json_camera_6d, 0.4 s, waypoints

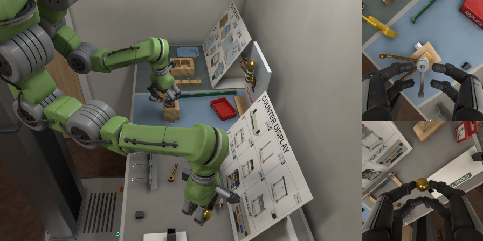R 50 232 769, 0 73 69, -53 59 -62, 21, tips 18 -19 146, 18 18 146, -18 6 142, -18 -6 142. L -64 -92 1227, 9 61 78, 82 40 -41, 31, tips 18 24 130, 18 -24 131, -18 -24 131, -18 24 131. Base. Camera 887, 0 -73 -69
{"right": {"position": [0.050, 0.232, 0.769], "rotation": [0.850, 0.361, -0.384, -0.527, 0.586, -0.616], "gripper": 0.021, "thumb": [0.018, -0.019, 0.146], "index": [0.018, 0.018, 0.146], "middle": [-0.018, 0.006, 0.142], "ring": [-0.018, -0.006, 0.142]}, "left": {"position": [-0.064, -0.092, 1.227], "rotation": [0.571, -0.677, 0.464, 0.815, 0.405, -0.414], "gripper": 0.031, "thumb": [0.018, 0.024, 0.130], "index": [0.018, -0.024, 0.131], "middle": [-0.018, -0.024, 0.131], "ring": [-0.018, 0.024, 0.131]}, "base": [0.000, 0.000, 0.000]}

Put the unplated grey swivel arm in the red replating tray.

{"right": {"position": [0.050, 0.232, 0.769], "rotation": [0.850, 0.361, -0.384, -0.527, 0.586, -0.616], "gripper": 0.006, "thumb": [0.018, -0.002, 0.140], "index": [0.018, -0.005, 0.136], "middle": [-0.018, -0.003, 0.136], "ring": [-0.018, 0.003, 0.136]}, "left": {"position": [-0.064, -0.089, 1.230], "rotation": [0.572, -0.677, 0.463, 0.815, 0.404, -0.417], "gripper": 0.027, "thumb": [0.018, 0.020, 0.130], "index": [0.018, -0.021, 0.131], "middle": [-0.018, -0.021, 0.131], "ring": [-0.018, 0.021, 0.131]}, "base": [0.000, 0.000, 0.000]}
